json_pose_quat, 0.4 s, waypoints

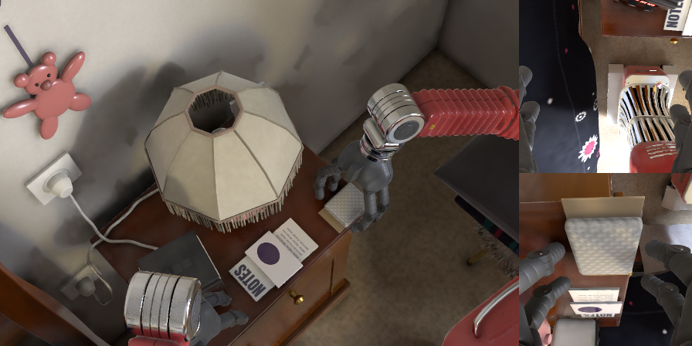R 573 -98 690, 0 44 -90, -100 1 0, 71, tips 18 -44 146, 18 43 146, -18 43 147, -18 -44 147. L 522 268 909, 0 0 -100, 0 -100 0, 126, tips 18 74 147, 18 -74 147, -18 -74 147, -18 74 147. Camera 275 285 1941, 33 -23 -91, -69 -72 -6
{"right": {"position": [0.573, -0.098, 0.690], "rotation": [0.160, -0.685, 0.693, 0.160], "gripper": 0.071, "thumb": [0.018, -0.044, 0.146], "index": [0.018, 0.043, 0.146], "middle": [-0.018, 0.043, 0.147], "ring": [-0.018, -0.044, 0.147]}, "left": {"position": [0.522, 0.268, 0.909], "rotation": [0.000, 1.000, 0.000, -0.001], "gripper": 0.126, "thumb": [0.018, 0.074, 0.147], "index": [0.018, -0.074, 0.147], "middle": [-0.018, -0.074, 0.147], "ring": [-0.018, 0.074, 0.147]}}

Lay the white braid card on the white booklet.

{"right": {"position": [0.572, -0.098, 0.690], "gripper": 0.068, "thumb": [0.018, -0.042, 0.146], "index": [0.018, 0.041, 0.146], "middle": [-0.018, 0.041, 0.147], "ring": [-0.018, -0.042, 0.147]}}
